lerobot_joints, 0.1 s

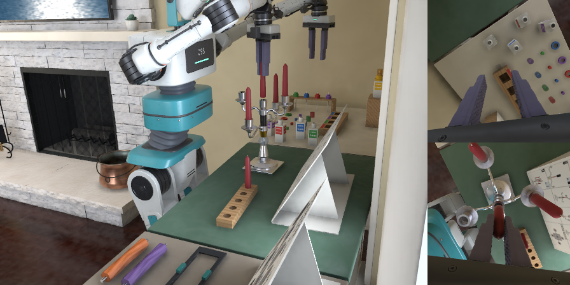R joints 118 -7 -84 80 -63 97 30, 334 113 1154, 0 0 -100, 87 -50 0, 17. L joints 128 67 -107 79 -79 111 -101, 441 480 1158, 0 0 -100, -92 39 0, 44. Torso joints 399. Base. Camera 857 -1291 1426, -44 83 -34, 89 45 -5
{"right_j1.pos": 118.1, "right_j2.pos": -7.0, "right_j3.pos": -84.0, "right_j4.pos": 80.0, "right_j5.pos": -62.6, "right_j6.pos": 96.7, "right_j7.pos": 30.2, "right_grip.pos": 13, "left_j1.pos": 128.2, "left_j2.pos": 66.5, "left_j3.pos": -106.8, "left_j4.pos": 78.5, "left_j5.pos": -79.0, "left_j6.pos": 111.1, "left_j7.pos": -101.4, "left_grip.pos": 34, "t1.pos": 398.6, "forward.pos": 0.0, "left.pos": 0.0, "turn_left.pos": 0.0}

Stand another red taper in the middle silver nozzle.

{"right_j1.pos": 117.9, "right_j2.pos": -7.2, "right_j3.pos": -84.1, "right_j4.pos": 80.0, "right_j5.pos": -62.8, "right_j6.pos": 96.5, "right_j7.pos": 30.3, "right_grip.pos": 9, "left_j1.pos": 128.2, "left_j2.pos": 66.6, "left_j3.pos": -106.8, "left_j4.pos": 78.5, "left_j5.pos": -79.0, "left_j6.pos": 111.1, "left_j7.pos": -101.4, "left_grip.pos": 34, "t1.pos": 398.6, "forward.pos": -0.1, "left.pos": 0.0, "turn_left.pos": 0.0}
